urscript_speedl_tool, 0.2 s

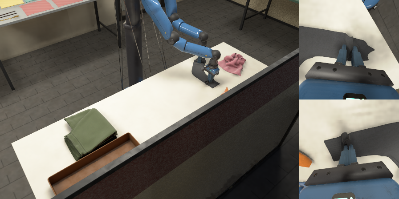R 453 1227 1493, 0 100 0, -58 0 82, 3. L 409 1227 1746, 0 100 0, 28 0 96, 20. Base. Camera 1246, 0 69 72, 100 0 0

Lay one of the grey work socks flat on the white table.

speedl(in_tool([-0.001, -0.019, -0.003, 0.00, 0.00, -0.01]), a=5) # right
rq_move(178) # right
speedl(in_tool([0.002, 0.016, 0.002, 0.00, 0.00, 0.00]), a=5) # left
rq_move(179) # left
set_base([0.000, 0.000, 0.00])
